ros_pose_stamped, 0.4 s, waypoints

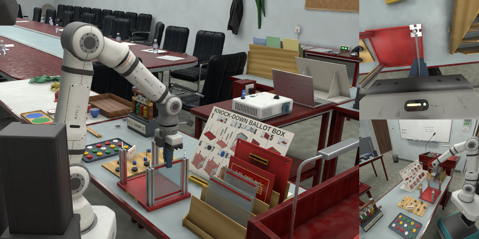R 285 -292 159, 0 1 -100, -79 -61 0, 3. Base. Camera -964 -350 755, 95 1 -32, 2 -100 2
pose: {position: {x: 0.2848, y: -0.2915, z: 0.1594}, orientation: {x: -0.897, y: 0.442, z: 0.001, w: 0.003}}
gripper: {position: 0.0032}
base: {forward: 0.0000, left: 0.0000, turn_left: 0.000}

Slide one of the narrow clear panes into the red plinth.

pose: {position: {x: 0.2850, y: -0.2907, z: 0.1509}, orientation: {x: -0.897, y: 0.442, z: 0.001, w: 0.003}}
gripper: {position: 0.0000}
base: {forward: 0.0001, left: 0.0000, turn_left: 0.000}
